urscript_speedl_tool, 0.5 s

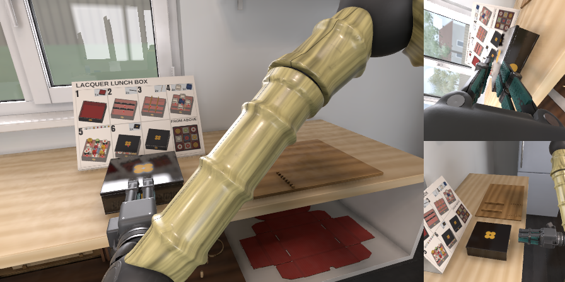R -153 274 421, -26 4 97, 1 100 -4, 20. Base. Camera 356, -1 36 93, 100 3 0

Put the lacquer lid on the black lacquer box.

speedl(in_tool([0.000, -0.066, -0.044, 0.00, 0.01, -0.01]), a=5)
rq_move(94)
set_base([0.000, 0.000, 0.000])
